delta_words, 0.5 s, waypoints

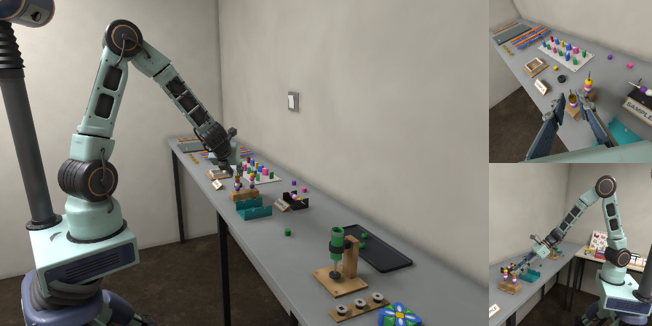R -45 394 1168, 19 66 72, 97 -4 -22, 27. Base. Camera 516, -1 30 96, 100 3 0

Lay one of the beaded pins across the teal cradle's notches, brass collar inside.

R left 2 up 6 near 8 tipnear 8 ccw 23 tipright 27 B500500500
